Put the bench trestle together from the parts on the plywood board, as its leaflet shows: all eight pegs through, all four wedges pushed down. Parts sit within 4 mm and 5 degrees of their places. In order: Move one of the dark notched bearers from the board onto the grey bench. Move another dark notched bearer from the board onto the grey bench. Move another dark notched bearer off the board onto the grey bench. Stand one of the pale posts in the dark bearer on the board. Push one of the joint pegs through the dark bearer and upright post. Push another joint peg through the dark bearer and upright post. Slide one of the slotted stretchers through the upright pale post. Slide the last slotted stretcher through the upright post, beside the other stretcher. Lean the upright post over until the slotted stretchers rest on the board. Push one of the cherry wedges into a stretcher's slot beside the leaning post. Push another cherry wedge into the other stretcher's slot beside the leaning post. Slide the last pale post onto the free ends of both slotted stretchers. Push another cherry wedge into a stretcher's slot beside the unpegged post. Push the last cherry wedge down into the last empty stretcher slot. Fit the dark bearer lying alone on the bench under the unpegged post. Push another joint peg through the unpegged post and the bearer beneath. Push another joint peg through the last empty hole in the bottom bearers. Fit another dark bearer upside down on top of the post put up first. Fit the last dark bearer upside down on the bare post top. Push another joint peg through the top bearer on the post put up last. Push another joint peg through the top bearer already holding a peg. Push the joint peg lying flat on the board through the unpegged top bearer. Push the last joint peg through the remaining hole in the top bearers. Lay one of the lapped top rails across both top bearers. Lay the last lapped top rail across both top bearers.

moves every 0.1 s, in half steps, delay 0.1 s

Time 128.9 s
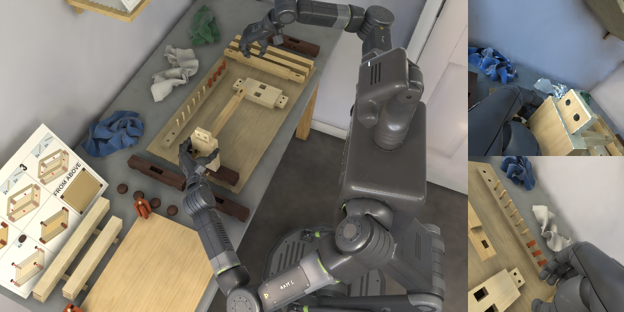C556 R510757528506599510401505509027t515526624i521568625m504568625r488568621l472570609e606727525 L468766439547527584587501451074t516497624i521409626m504408626r488408622l473411609e502765317

R479508463490490499500e461560493 Ll499501501
R475506458490486499500e455554493
R469500454492486499500e451546493
R467496452494484498500e447538494
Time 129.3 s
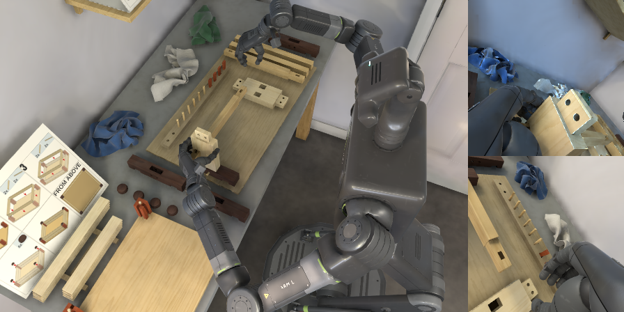C556 R505758520507600504400507501027t515526624i521568625m504568625r488568621l472570609e597738523 L468766439547527584587501451074t516498624i521409626m505408626r488408622l472410609e502765318

R467490454496484500500e447530492
R471488456498484500500e451524491
R473486460498486500500e455518493
R475486464500486500500e457516493
